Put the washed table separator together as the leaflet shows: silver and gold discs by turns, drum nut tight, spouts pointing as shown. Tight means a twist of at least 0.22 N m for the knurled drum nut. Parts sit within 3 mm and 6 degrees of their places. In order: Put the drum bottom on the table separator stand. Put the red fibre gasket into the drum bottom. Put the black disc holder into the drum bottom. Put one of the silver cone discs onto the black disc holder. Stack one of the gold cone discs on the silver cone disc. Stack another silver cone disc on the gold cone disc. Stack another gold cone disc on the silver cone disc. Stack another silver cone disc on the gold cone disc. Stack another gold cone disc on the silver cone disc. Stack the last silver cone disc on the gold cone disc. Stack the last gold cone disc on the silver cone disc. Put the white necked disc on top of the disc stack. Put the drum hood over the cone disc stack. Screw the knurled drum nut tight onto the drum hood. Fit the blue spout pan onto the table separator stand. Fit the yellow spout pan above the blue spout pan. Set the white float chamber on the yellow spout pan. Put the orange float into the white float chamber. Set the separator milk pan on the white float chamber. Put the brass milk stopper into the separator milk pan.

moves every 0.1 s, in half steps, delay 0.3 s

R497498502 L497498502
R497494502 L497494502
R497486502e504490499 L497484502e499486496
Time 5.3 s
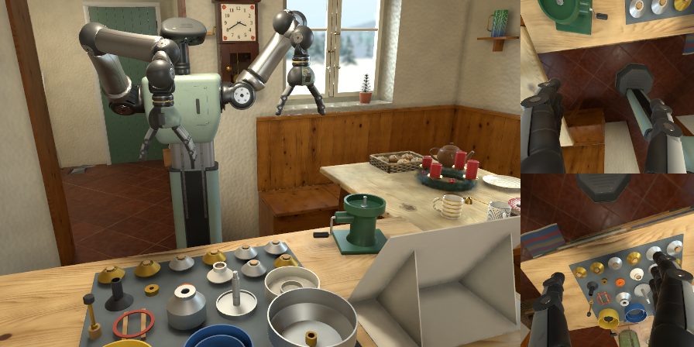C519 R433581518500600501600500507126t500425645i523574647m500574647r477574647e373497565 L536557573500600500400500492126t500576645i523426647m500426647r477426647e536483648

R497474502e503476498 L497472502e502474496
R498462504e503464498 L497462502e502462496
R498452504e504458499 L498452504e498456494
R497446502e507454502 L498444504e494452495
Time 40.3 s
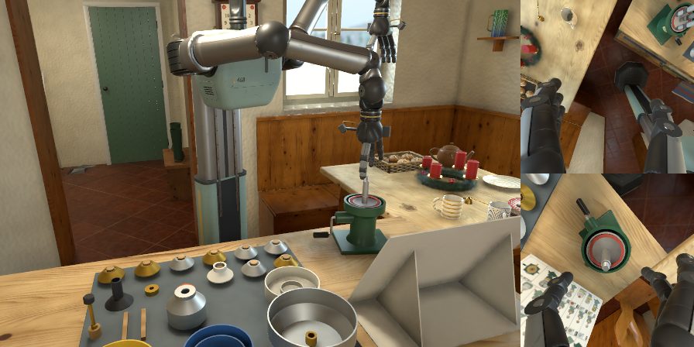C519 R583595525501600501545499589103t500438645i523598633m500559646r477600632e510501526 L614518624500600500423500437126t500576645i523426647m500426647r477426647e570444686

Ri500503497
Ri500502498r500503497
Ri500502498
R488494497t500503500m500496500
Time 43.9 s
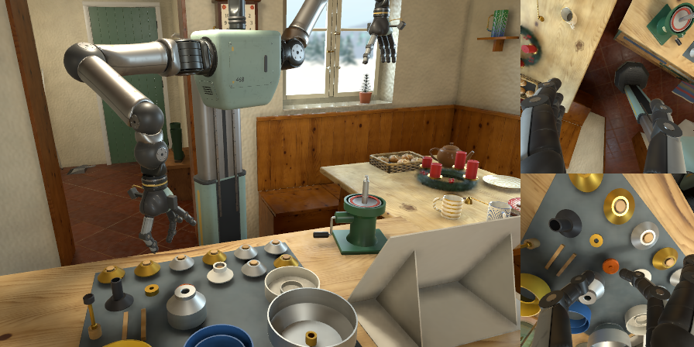C519 R435623461500600501545499589036t500472645i523603629m500526646r477603629e388513504 L614517624500600500423500437126t500576645i523426647m500426647r477426647e571444685

R443520478
R465516487
R484508495
R493504501
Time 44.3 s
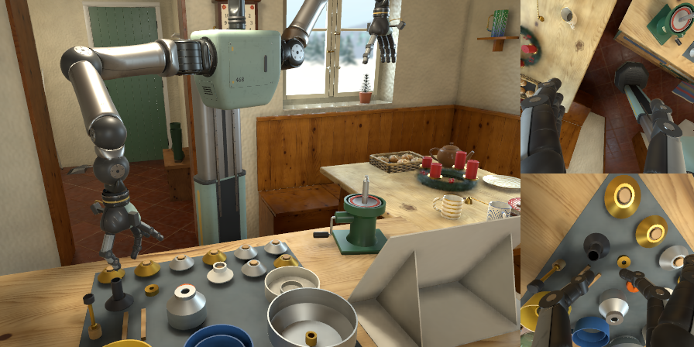C519 R415629453500600501545499589036t500472645i523603629m500526646r477603629e385515506 L614517624500600500423500437126t500576645i523426647m500426647r477426647e571444685

hold
hold
hold
hold
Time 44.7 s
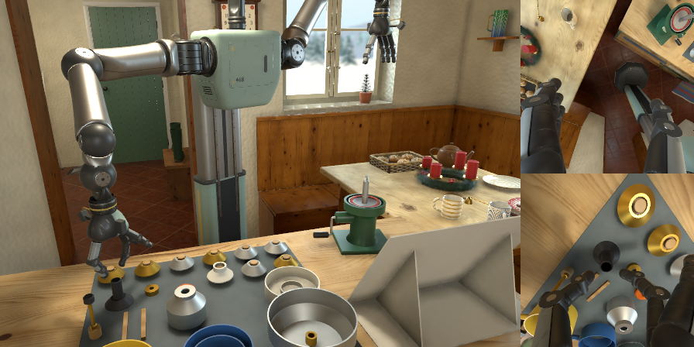C519 R410632450500600500545500589036t500472645i523603629m500526646r477603629e385516506 L614517624500600500423500437126t500576645i523426647m500426647r477426647e571444685

hold
R504496502
R505496504
hold
R500498503
hold
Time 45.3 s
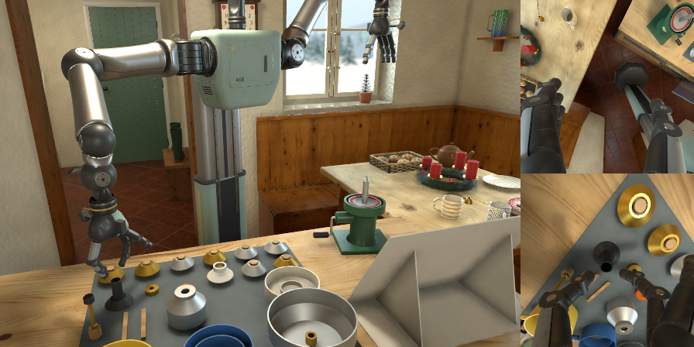C519 R410632450500600500545500589036t500472645i523603629m500526646r477603629e385516506 L614517624500600500423500437126t500576645i523426647m500426647r477426647e571444685

R500500503
R498516501
R497534500
R500544500
R500542500
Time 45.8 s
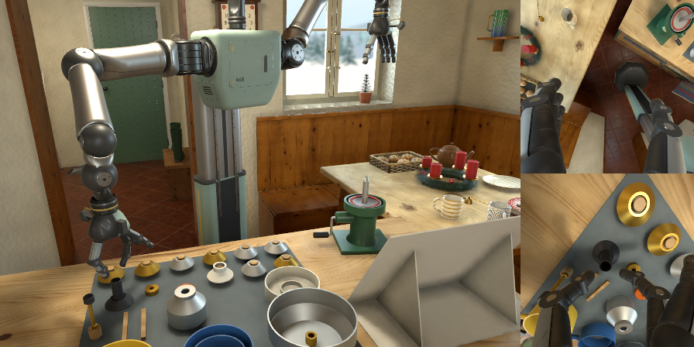C519 R411632450500600500545500589036t500472645i523603629m500526646r477603629e385516506 L614517624500600500423500437126t500576645i523426647m500426647r477426647e571444685

R501528502
R500514503
hold
hold
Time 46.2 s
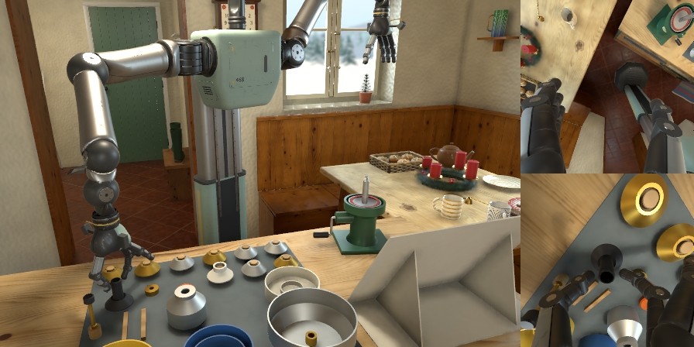C519 R411642450500600501545500589036t500472645i523603629m500526646r477603629e390519503 L614517624500600500423500437126t500576645i523426647m500426647r477426647e571444685

hold
hold
Rt500502500m500499500
Rt500505500m500496500
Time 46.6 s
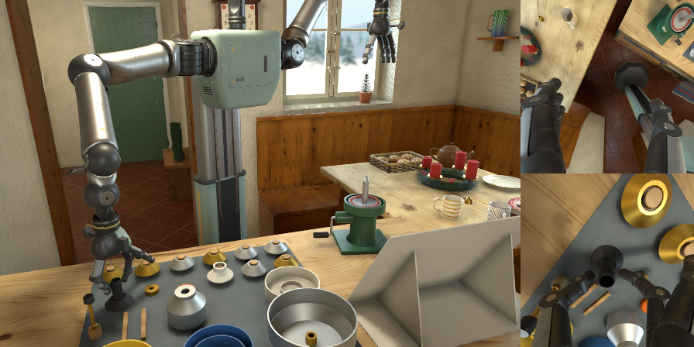C519 R411643450500600500545500589036t500472645i523603629m500526646r477603629e391520502 L614517624500600500423500437126t500576645i523426647m500426647r477426647e571444685

Rt500505500
Rt500505500m500496500
Rt500505500m500496500
Rt500505500m500496500
Rt500505500m500496500
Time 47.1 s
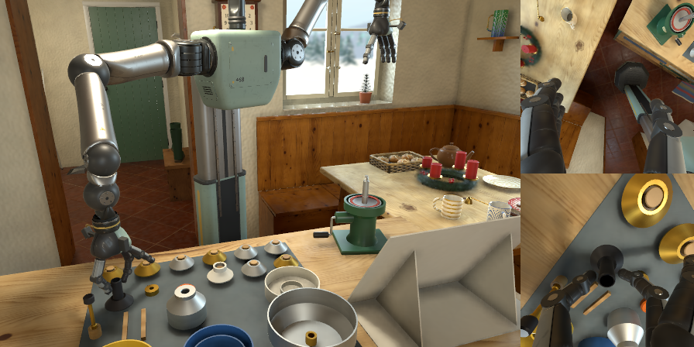C519 R411643450500600500545500589030t500475645i523603629m500523646r477603629e391520502 L614517624500600500423500437126t500576645i523426647m500426647r477426647e571444685

Rt500502500m500496500
Rt500505498i500499501m500493498r500499501
Rt500510496i500495504m500484494r500494505
Rt500516493i500494505m500477489
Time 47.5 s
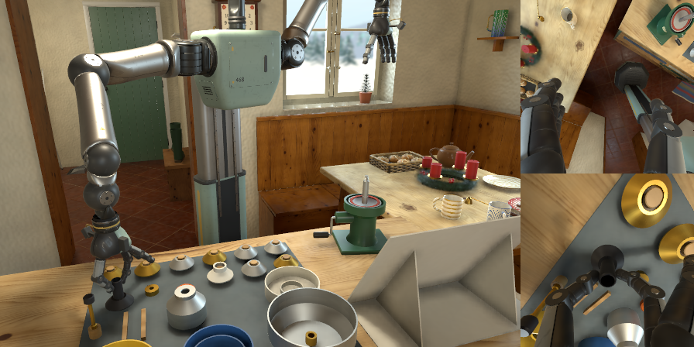C519 R411643450500600500545500589022t500480645i523603629m500519647r477603629e391520502 L614517624500600500423500437126t500576645i523426647m500426647r477426647e571444685

Rt500515494i500494505m500477490r500494505
Rt500516494i500494505m500477490r500494505
Rt500515494i500494505r500494505
Ri500493505r500493505
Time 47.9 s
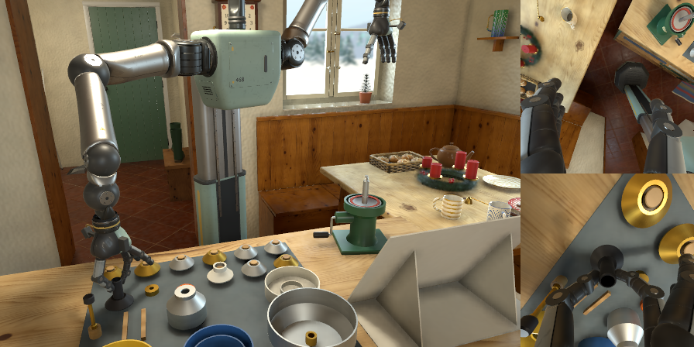C519 R411643450500600500545500589019t500481644i523598633m500518646r477598633e391520502 L614517624500600500423500437126t500576645i523426647m500426647r477426647e571444685

R500496503i500493504r500494504
R504480505i500493504
R511462507i500493504r500496502
R537450519i500493504r500496502
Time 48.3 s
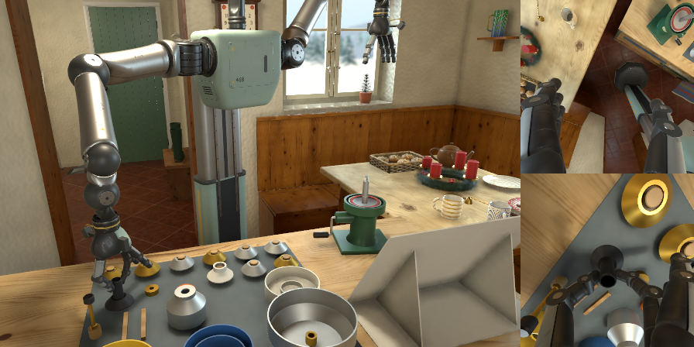C519 R411643450500600500545500589018t500482644i523591638m500518646r477591639e391520502 L614517624500600500423500437126t500576645i523426647m500426647r477426647e571444685

R563446532i500493503r500496502
R582446538r500495502
R589452540i500496501r500495502
R594456543
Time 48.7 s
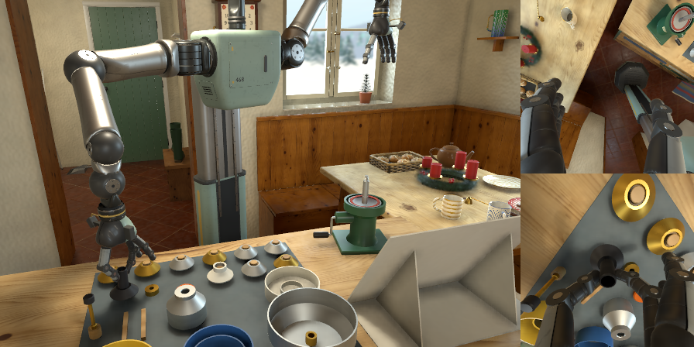C519 R416635453500600500545500589018t500482644i523582643m500518646r477585642e388518504 L614517624500600500423500437126t500576645i523426647m500426647r477426647e571444685

R594460543r500496502
R593460542
R594460543
R591460543
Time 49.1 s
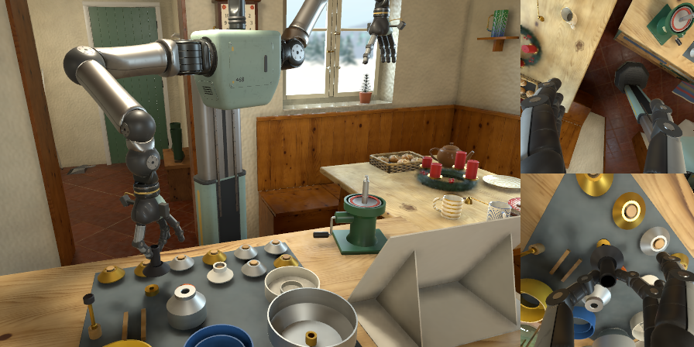C519 R436625461500600500545500589018t500482644i523577645m500518646r477580644e388515504 L614517624500600500423500437126t500576645i523426647m500426647r477426647e571444685

R594460543
R594460543
R593460542e562482469
R592460540e568480470
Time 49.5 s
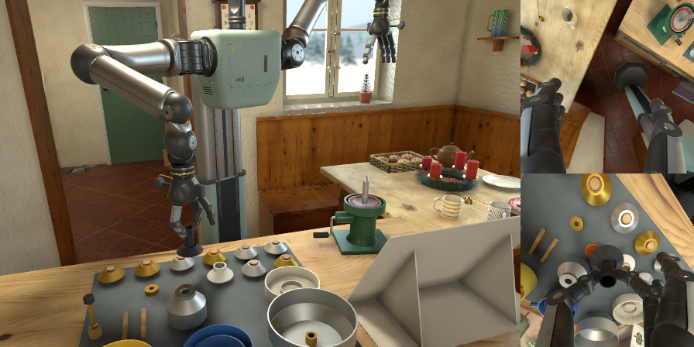C519 R454618469500600500546500589018t500482644i523577645m500518646r477578645e395514499 L614517624500600500423500437126t500576645i523426647m500426647r477426647e571444685

R591460543e572478472
R593462545e577468476
R594462543499500498500e591452480
R593460542e593454486
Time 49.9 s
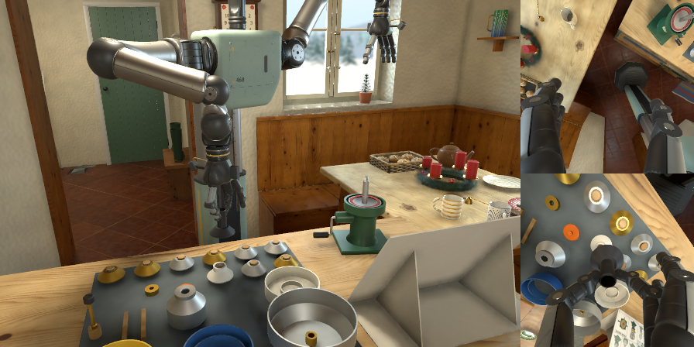C519 R477608479500600500546500589018t500482644i523577645m500518646r477577645e408511493 L614517624500600500423500437126t500576645i523426647m500426647r477426647e571444685

R594460543e595458492
R593464545e596460499
R593464542502500499500e595466505
R594464543e596474509
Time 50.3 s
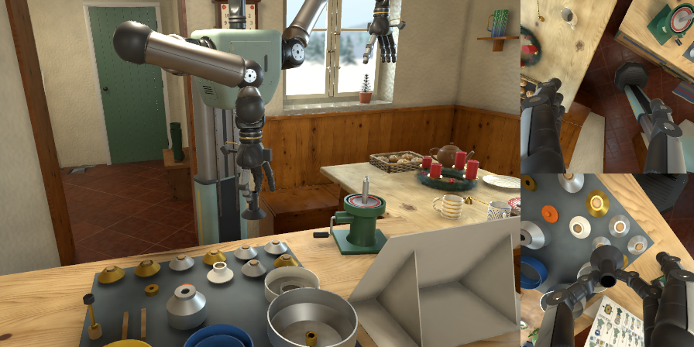C519 R498600488501600500546500589018t500482644i523577645m500518646r477577645e427502489 L614518624500600500423500437126t500576645i523426647m500426647r477426647e571444686

R594466543e597464518
R594466543e595464525
R594466543e592478527
R594470543500500497500e590486531
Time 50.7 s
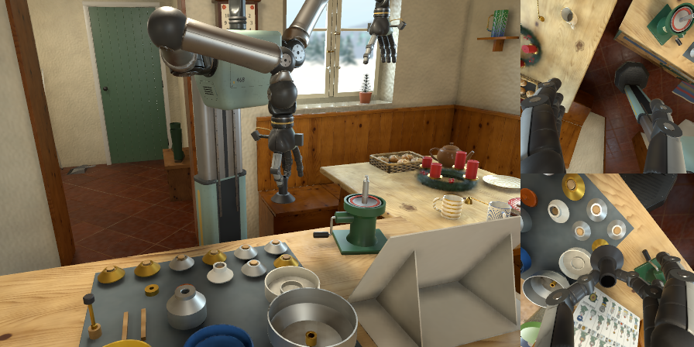C519 R519593497501600500546499589018t500482644i523577645m500518646r477577645e447494490 L614517624500600500423500437126t500576645i523426647m500426647r477426647e570444686

R594472543
R593474542
R594476543e592488553
R596480545e593482565
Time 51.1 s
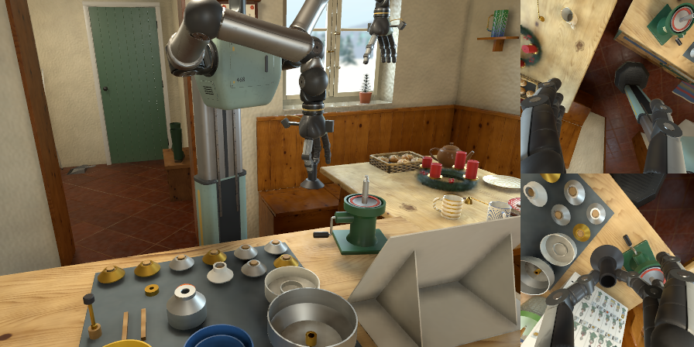C519 R540586507501600501546499589018t500482644i523577645m500518646r477577645e468488496 L614518624500600500423500437126t500576645i523426647m500426647r477426647e570444686

R594482543e589492570
R591490543e586506572
R587498541
R567504531500500497500
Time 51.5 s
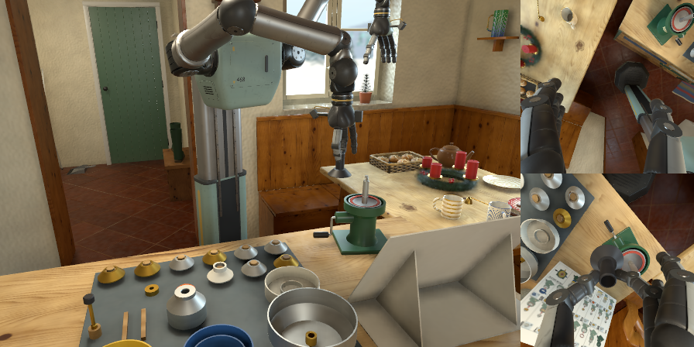C519 R562582516501600501546499589018t500482644i523577645m500518646r477577645e488485507 L614518624500600500423500437126t500576645i523426647m500426647r477426647e570444686

R546508523
R524506512
R509504505
hold
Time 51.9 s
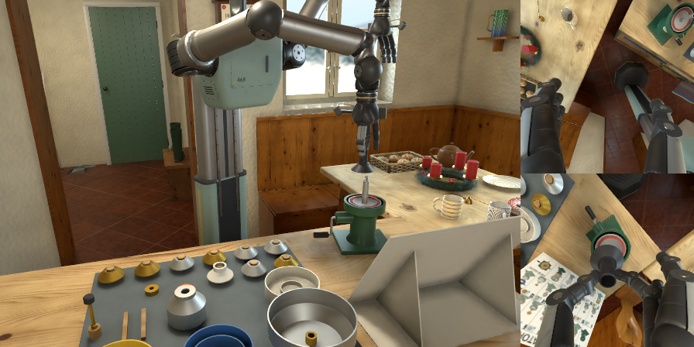C519 R580582524502600501545499589018t500482644i523577645m500518646r477577645e504488522 L615518624500600500423500436126t500576645i523426647m500426647r477426647e570444686

R496500501
hold
hold
hold
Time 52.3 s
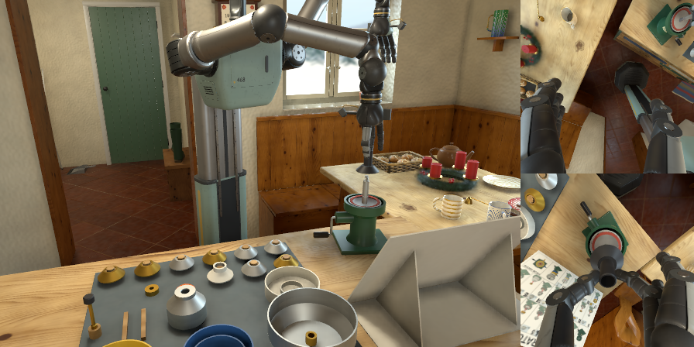C519 R583583525502600501545498589018t500482644i523577645m500518646r477577645e508490526 L614518624500600500423500437126t500576645i523426647m500426647r477426647e570444686

hold
hold
R492498499
hold
hold
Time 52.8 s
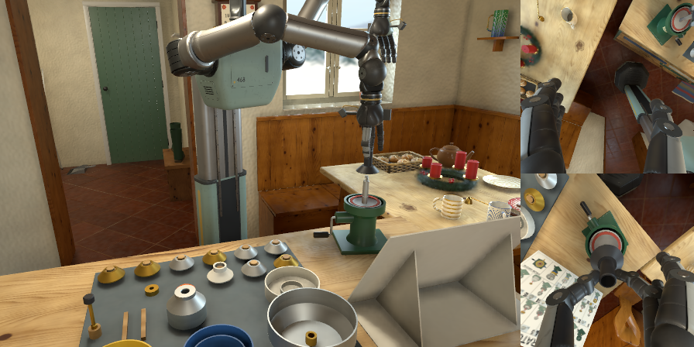C519 R583583525502600501545498589018t500482644i523577645m500518646r477577645e508490526 L614518624500600500423500436126t500576645i523426647m500426647r477426647e570444686

hold
hold
hold
hold
